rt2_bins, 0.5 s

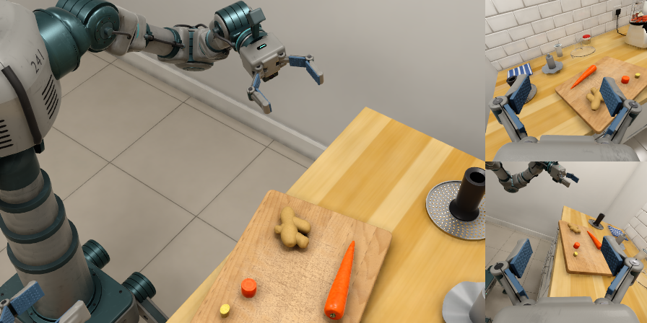R 449 -203 224, -1 100 -7, 91 4 41, 96. L 471 311 231, 91 -40 -8, -41 -89 -22, 96. Base. Camera 899 -401 952, -41 54 -73, 80 61 0

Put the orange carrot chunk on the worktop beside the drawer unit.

0 128 128 128 128 128 128 0 145 60 95 134 165 112 48 128 128 128
